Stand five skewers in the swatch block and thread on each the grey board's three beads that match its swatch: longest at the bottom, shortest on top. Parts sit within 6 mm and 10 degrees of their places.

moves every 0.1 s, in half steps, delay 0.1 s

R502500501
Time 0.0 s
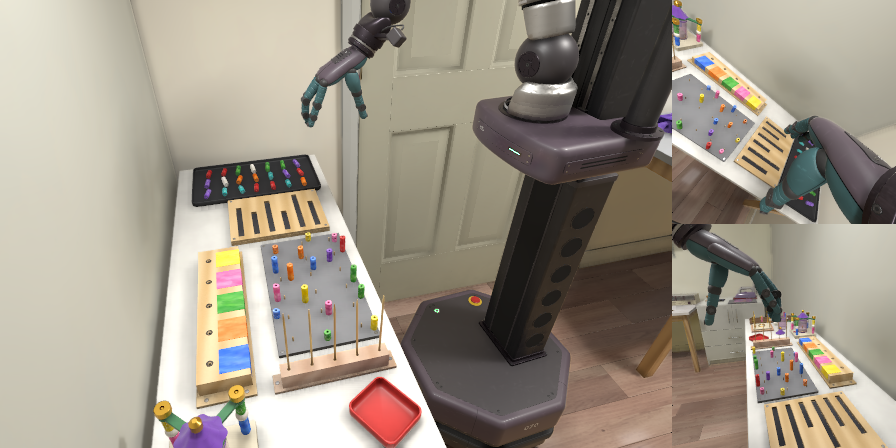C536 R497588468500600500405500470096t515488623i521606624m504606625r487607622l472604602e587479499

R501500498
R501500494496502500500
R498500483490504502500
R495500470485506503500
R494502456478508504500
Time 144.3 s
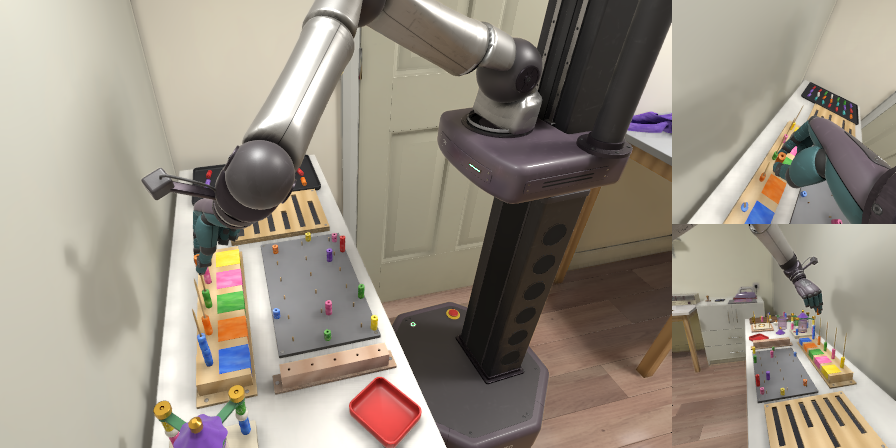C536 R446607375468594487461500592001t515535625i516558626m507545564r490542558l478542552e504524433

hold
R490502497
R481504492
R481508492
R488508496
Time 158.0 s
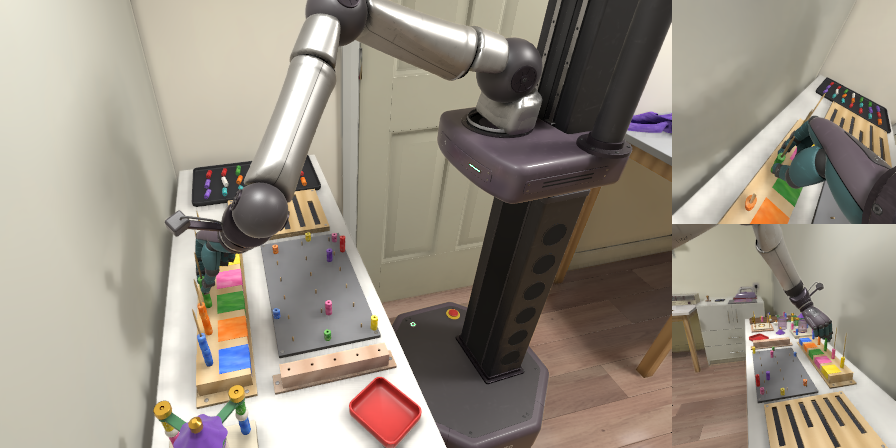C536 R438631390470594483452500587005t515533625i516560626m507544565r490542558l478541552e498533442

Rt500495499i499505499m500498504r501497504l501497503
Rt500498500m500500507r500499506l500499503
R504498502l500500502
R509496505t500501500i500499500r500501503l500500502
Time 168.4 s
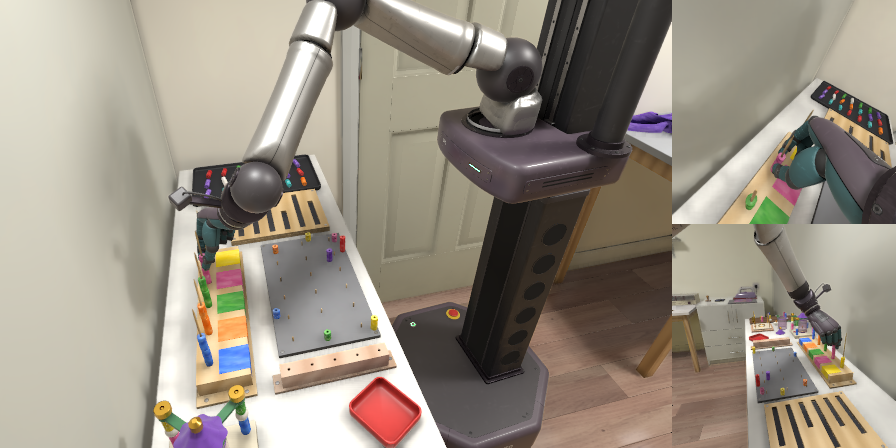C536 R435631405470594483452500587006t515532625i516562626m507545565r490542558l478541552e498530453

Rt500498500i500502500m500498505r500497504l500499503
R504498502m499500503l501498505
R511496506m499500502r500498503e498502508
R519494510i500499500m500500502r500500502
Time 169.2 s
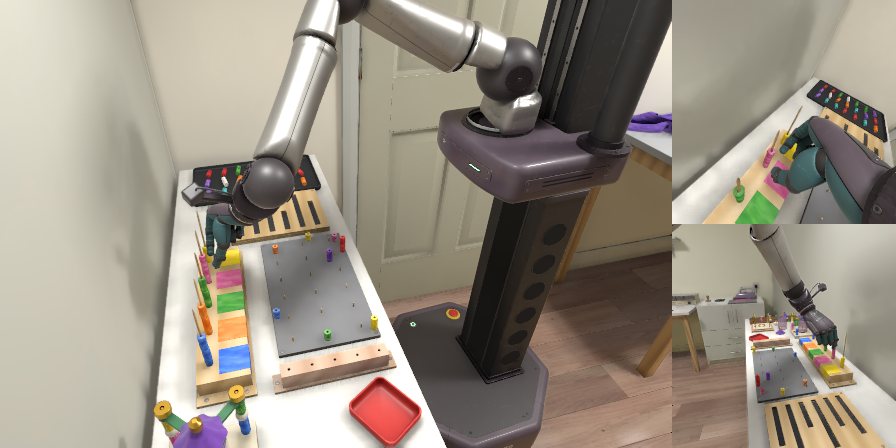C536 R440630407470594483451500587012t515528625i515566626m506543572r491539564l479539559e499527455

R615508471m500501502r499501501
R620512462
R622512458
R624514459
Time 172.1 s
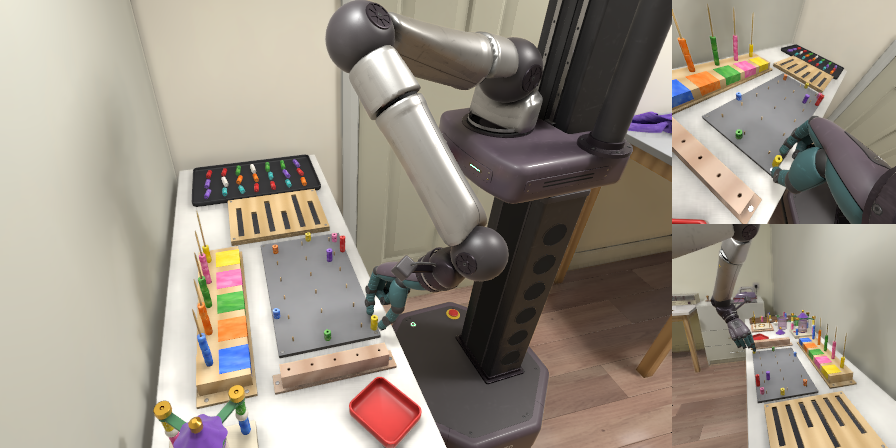C536 R514645382470594484452500587012t515528625i515566626m506544575r490540566l479539560e506537417

R499512502
hold
hold
hold
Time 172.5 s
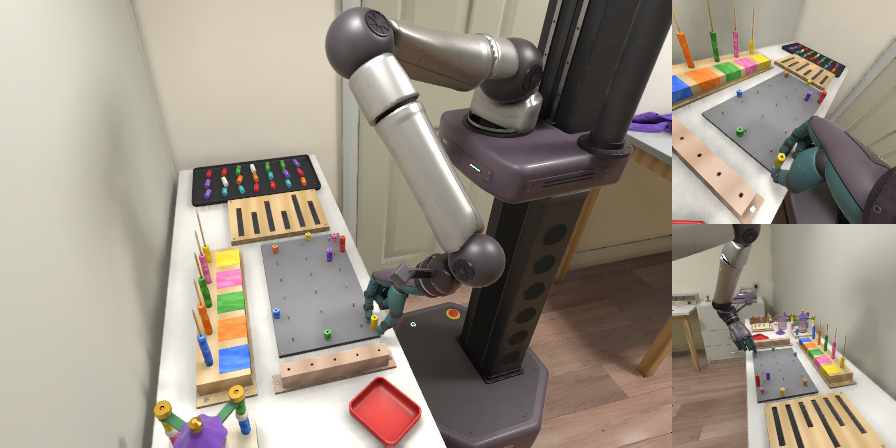C536 R514647382470594483452500587012t515528625i515566626m506544575r490540566l479539560e506539416

Rt500506500i500493500
hold
Rt500506500i501493500
Rt500505500i501493500
Rt500503500
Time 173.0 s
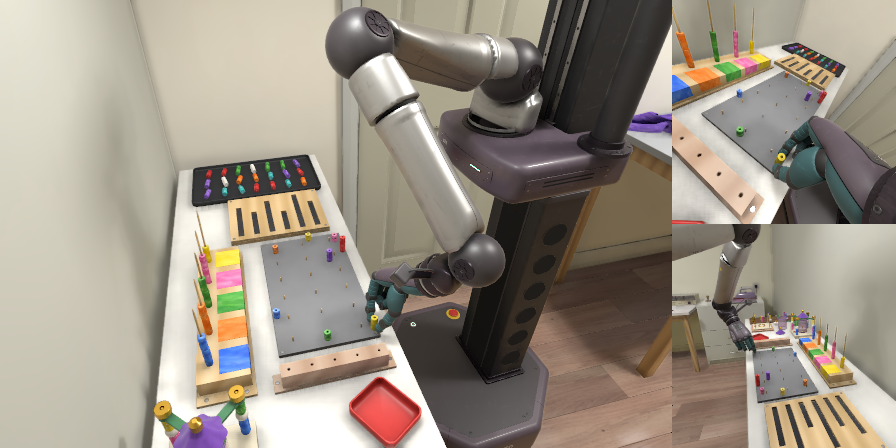C536 R514647382470594483452500587003t515533625i516559626m506544575r490540566l479539560e506539416

Rt500505498i501494497m500500499
R500498500t500508497i501492496m500500497r500500497l500500497
R500492500t501509497
R501482503t501510498i501491498m500500497r500500497l501500497
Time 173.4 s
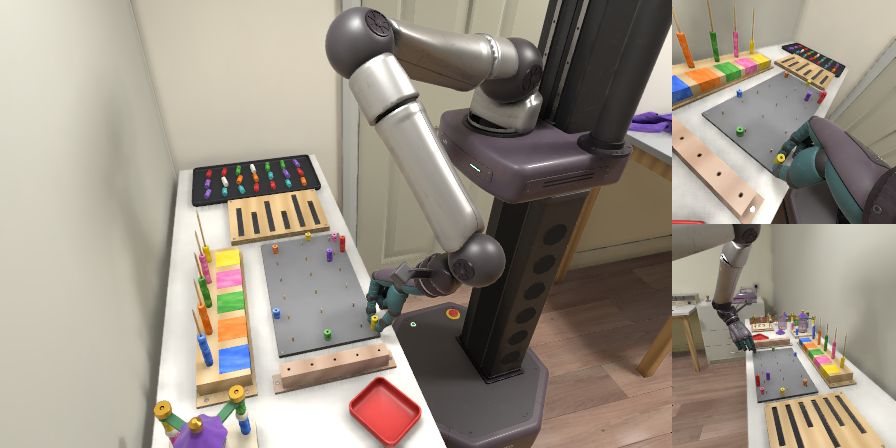C536 R514647382470594483452500587002t515534625i516557626m506544573r490540565l479539559e506539416

R501466503m500500497r500500497l501501498
R500450504m500500497l501501498
R489432508m500500497r500500497l500500498
R474422515m500500497r500501497l500500498e498442551
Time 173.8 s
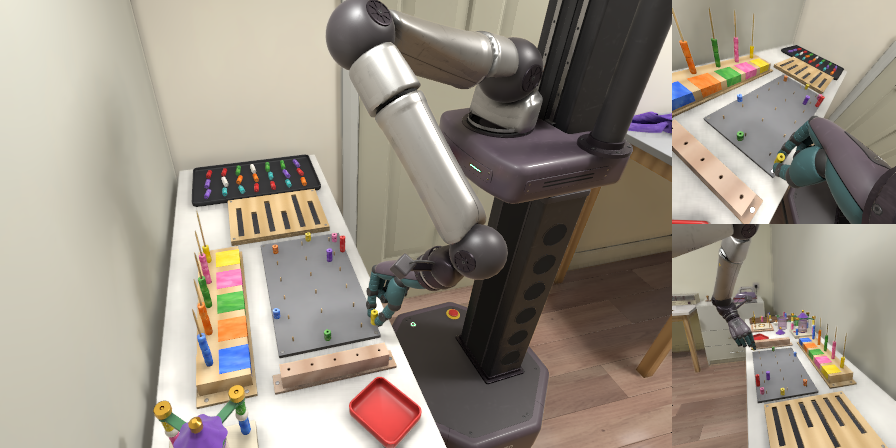C536 R514642382470594483452500587001t515535625i516557626m507544569r490540561l479540555e506535418

R446426530
R420438544t502509497m500500497l500501498
R402450552
R396456556m500501498r500502499
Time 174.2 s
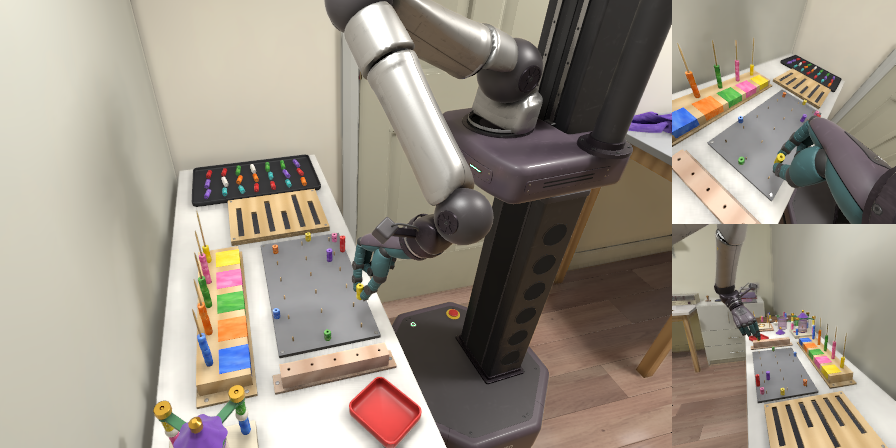C536 R505630386470594483451500587001t515535625i516557626m507544566r490541558l478540553e506525430

R393460556
R393462556
R393462556e503472581
R393460556e504478577
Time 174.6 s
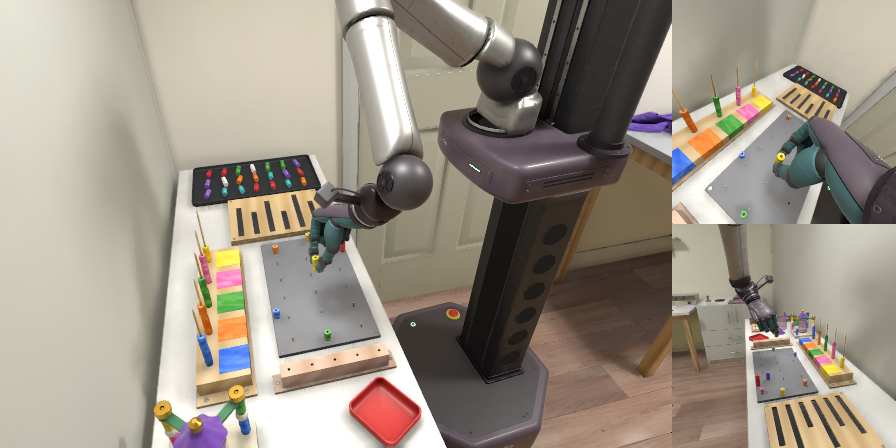C536 R486622396470594483452500587002t515535625i516557626m507545564r490543557l478541552e505516445

R393460556
R395460557
R395462557
R395462557
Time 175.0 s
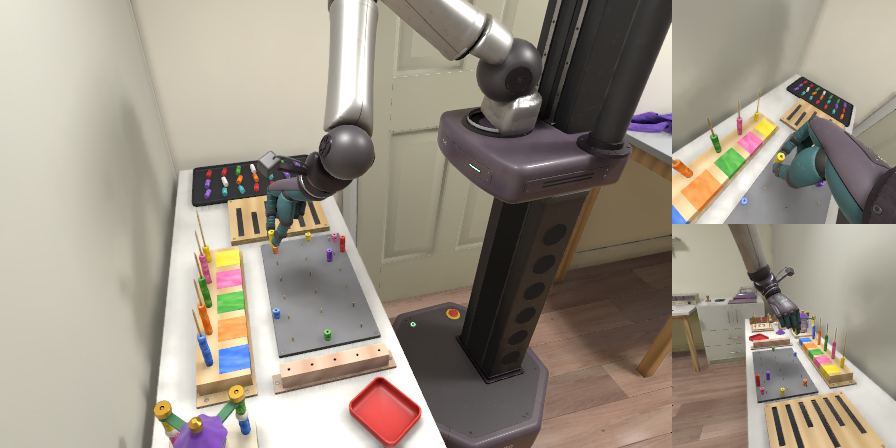C536 R466616405470594483452500587002t515535625i516557626m507545564r490543557l478541552e507513458

R393462556
R396462556
R408466551
R423470543
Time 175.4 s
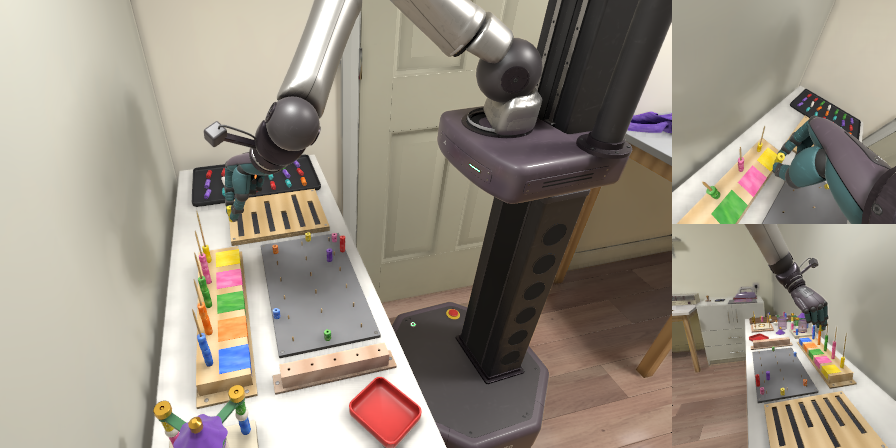C536 R447609415470594483452500587002t515535625i516557626m507545564r490543557l478541552e508511467

R445478532
R461484522
R479496514
R491506509
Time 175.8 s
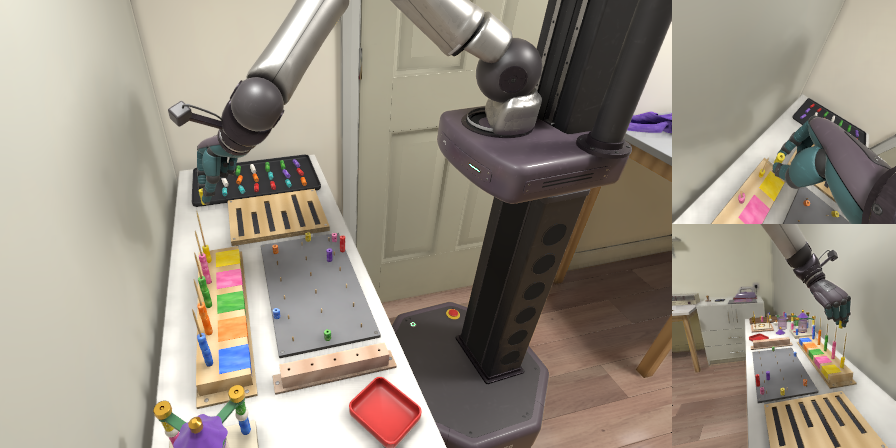C536 R435605421470594483452500587002t515535625i516557626m507545564r490543557l478541552e508512470

R497510505
R500508504
R501504503
hold
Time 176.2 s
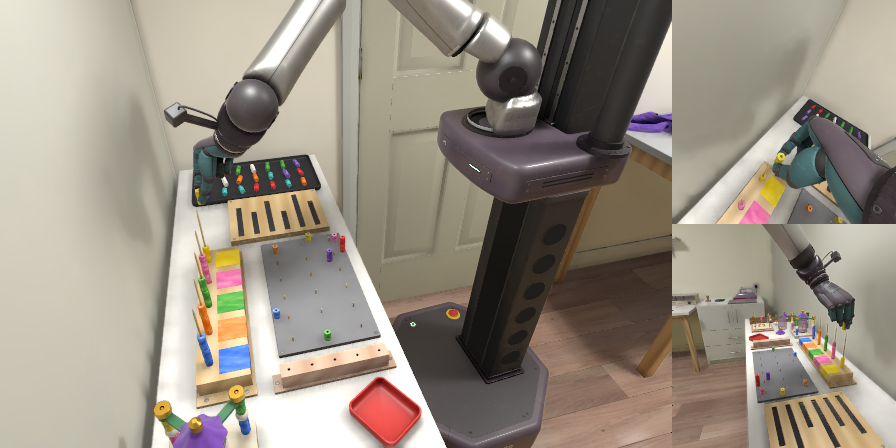C536 R434606423470594483452500587002t515535625i516557626m507545564r490543557l478541552e507513471

hold
hold
R493502496
R487504491
R485508490
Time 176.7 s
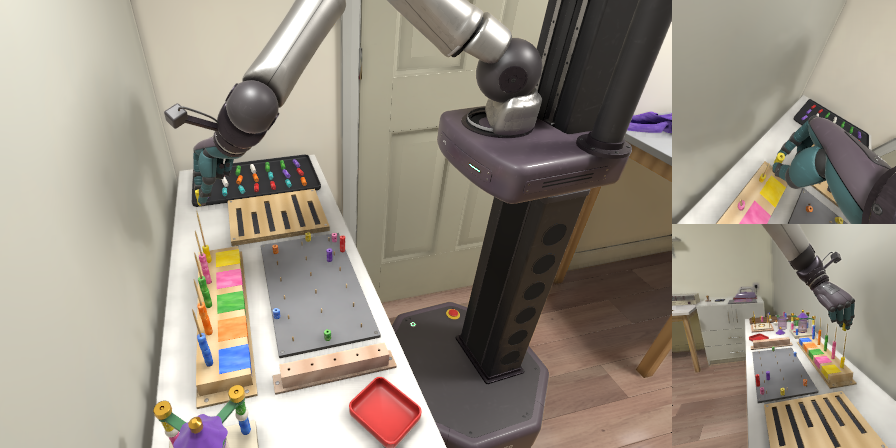C536 R433607423470594483452500587002t515535625i516557626m507545564r490543557l478541552e507513470

R492508494
R498510499
R499510502
R501512503
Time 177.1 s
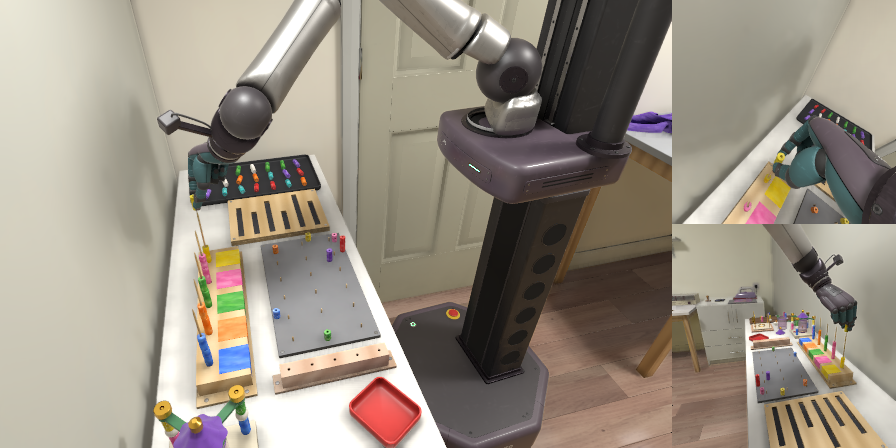C536 R431608421470594483452500587002t515535625i516557626m507545564r490543557l478541552e505515469

R502516501e490516502
R502522501
R502532501
R501544503
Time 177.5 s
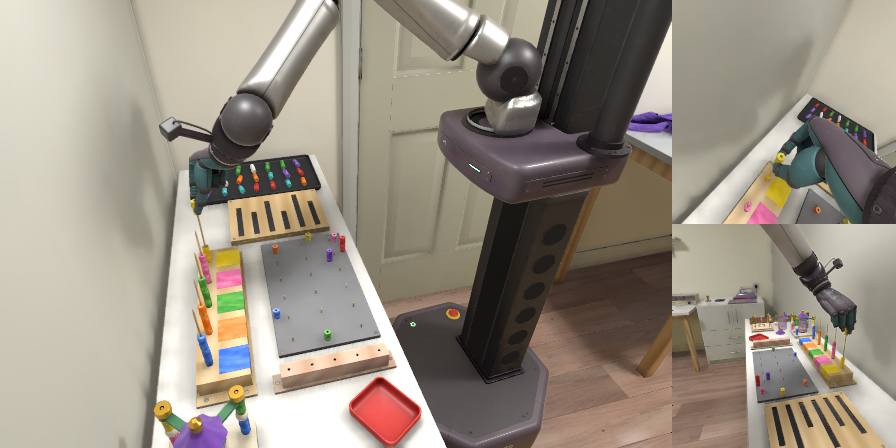C536 R431612421470594483452500587002t515535625i516557626m507545564r490543557l478541552e504517469

R502554501
R502562501
R502564501
R502556501
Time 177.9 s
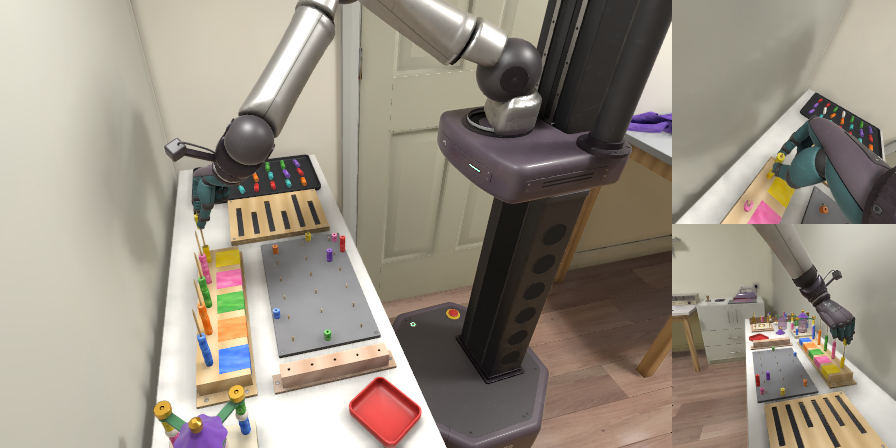C536 R431621421470594483452500587002t515535625i516557626m507545564r490543557l478541552e501522468

R501546503
R502528501
R502518501
hold
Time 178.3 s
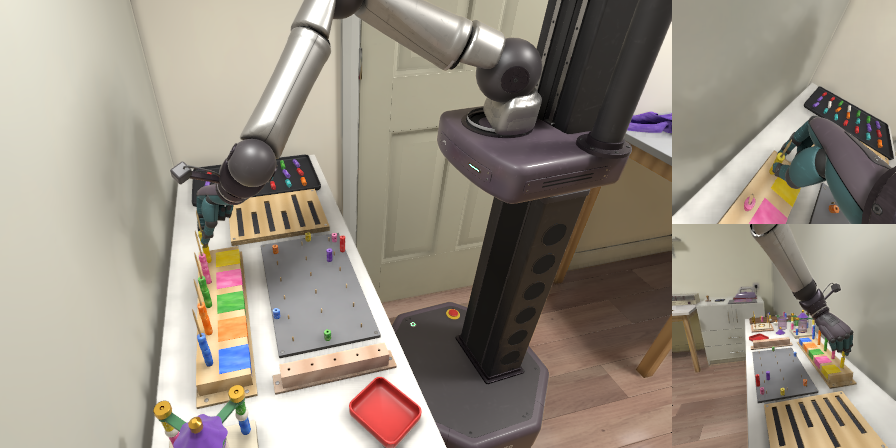C536 R431630421470594483452500587002t515535625i516557626m507545564r490543557l478541552e498528466

hold
hold
Rt500506498i501492497
Rt500502499i500497499
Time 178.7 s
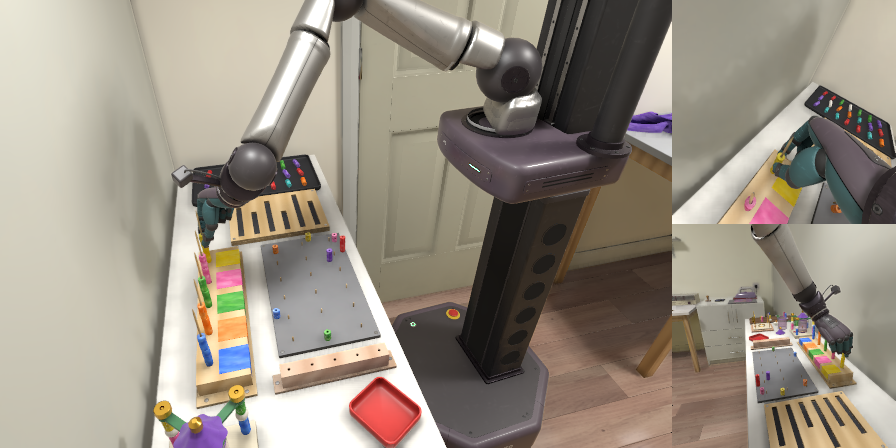C536 R431631421470594483452500587002t516535625i516557626m507545564r490543557l478541552e498528466

Rt500499500i500501500
Rt500498500i499504500
Rt500496500i499506500
Rt500492500i499510499m500500502r500500502l500499503
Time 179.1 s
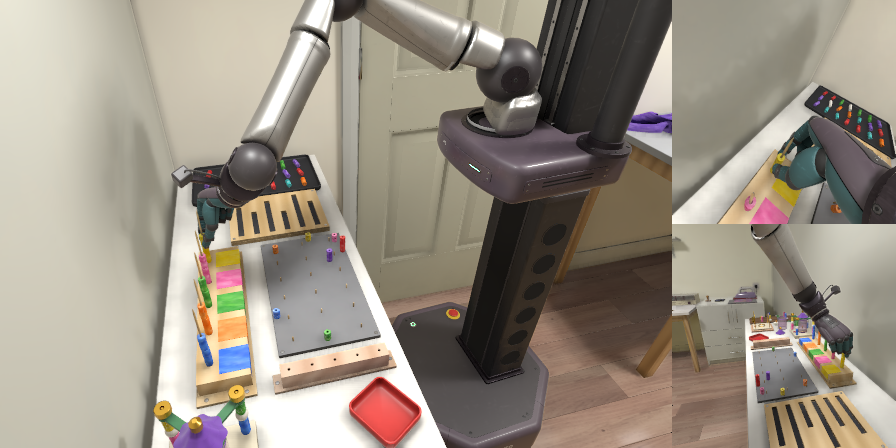C536 R431631421470594483452500587005t515532625i516559626m507545564r490543557l478541552e498528466

Rt500496500i499506500m500497505r500497504
Rt500499500i500503500m500499504r500497504
R504498502i500499500r500499502l501498503
R511498506m500500502r500500502l501498503
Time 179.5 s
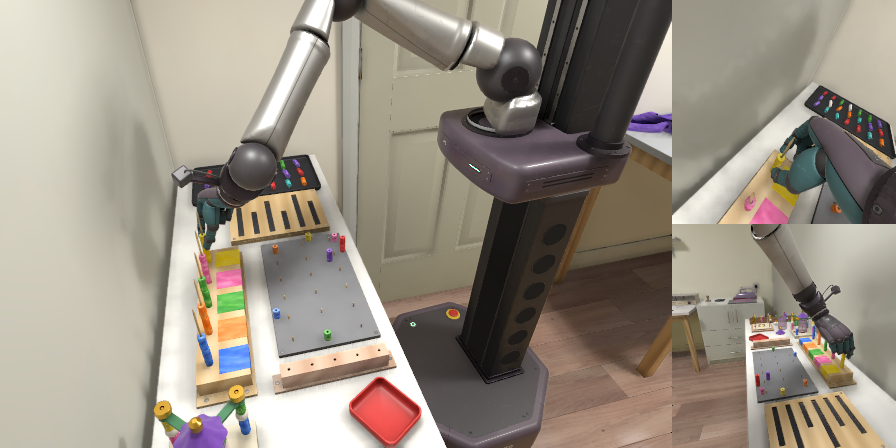C536 R431631421470594483452500587013t515527625i515567626m507543568r490540561l478540555e498528466

R518496509m500500502r500500502
R533494511m500500502r500500502l500500502
R550494504m500500502r500500502
R566502483500502500500m499500502r500500502
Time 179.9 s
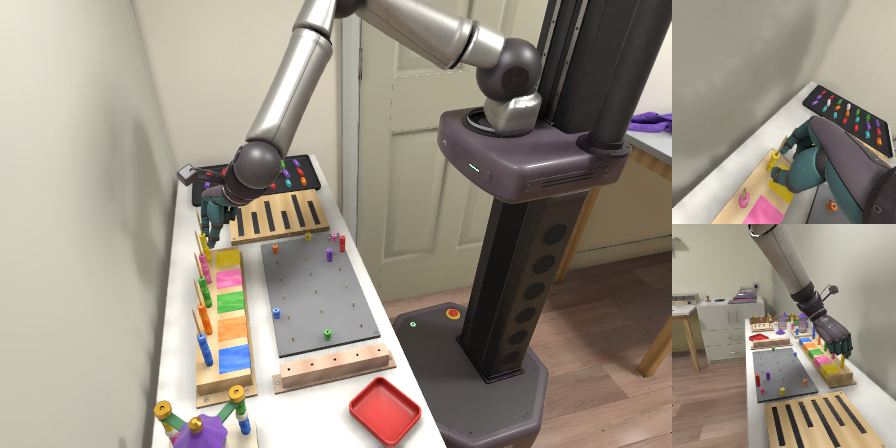C536 R433631422470594483452500587012t515528625i515566626m507543570r490540563l479538558e499527467

R574512458m499500502r500500502l500501501e496504473
R579518436500504500500m500500502
R581522425500506500500m500500502
R581524421500506500500m500501502
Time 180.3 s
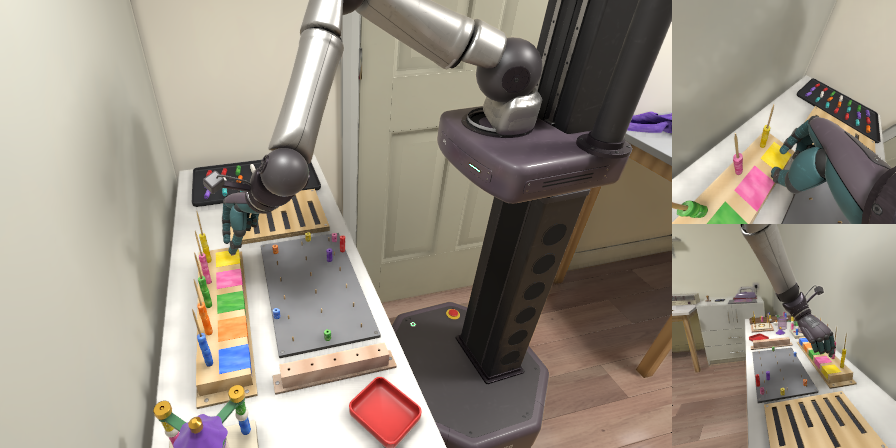C536 R446632416470594484453500588012t515528625i515566626m506543573r490540566l478539559e499526463

R581524421501506498500
R580524422501506498500
R578522426500506500500
R569520435500506500500e497534437
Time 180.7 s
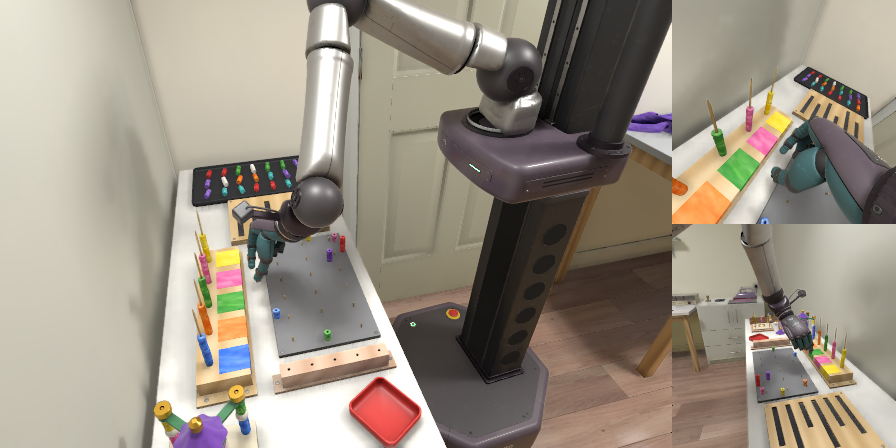C536 R460636402469594485456500590012t515528625i515566626m506544574r490540566l478539559e498530450

R556516446500506500500
R540512462500506500500
R529508475
R515508490500502500500
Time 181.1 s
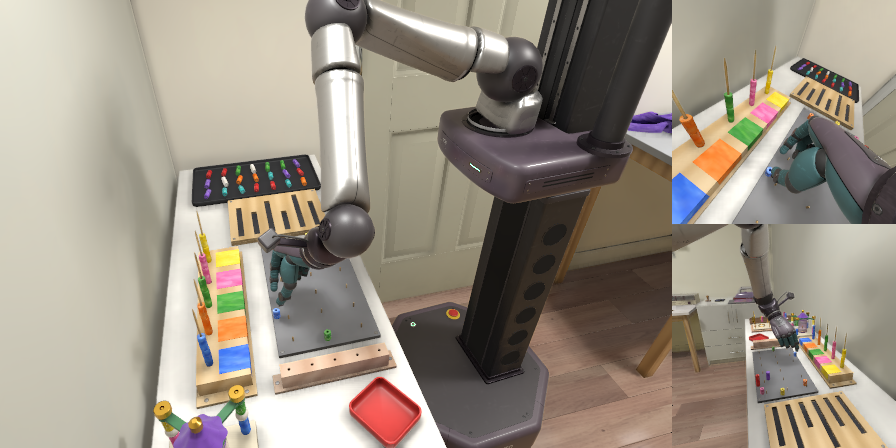C536 R471640391469594487460500592012t515528625i515566626m506544575r490540566l478539559e498535440

R507510499498502499500
R502512505
R499508506
R500504504
